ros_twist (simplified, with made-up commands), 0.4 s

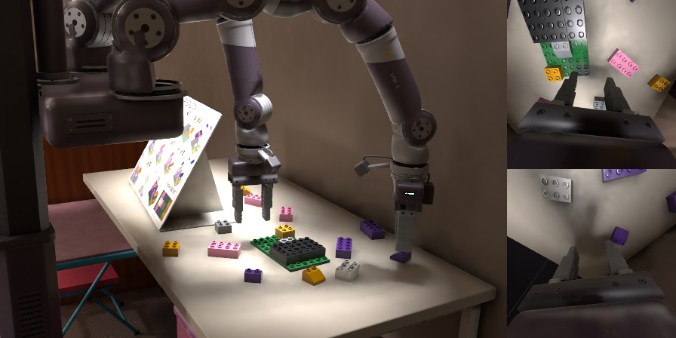R 500 -365 70, 0 0 -100, 65 76 0, 50. L 302 -124 73, 0 -1 -100, -97 23 -1, 50. Base. Camera -235 -1084 481, 47 84 -27, 87 -48 2

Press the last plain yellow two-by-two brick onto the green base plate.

right_twist: {linear: {x: 0.004, y: 0.000, z: -0.002}, angular: {x: 0.00, y: 0.01, z: 0.00}}
right_gripper: {position: 0.050}
left_twist: {linear: {x: 0.003, y: 0.000, z: -0.001}, angular: {x: 0.00, y: 0.01, z: 0.00}}
left_gripper: {position: 0.050}
cmd_vel: {linear: {x: -0.094, y: 0.000}, angular: {z: 0.000}}
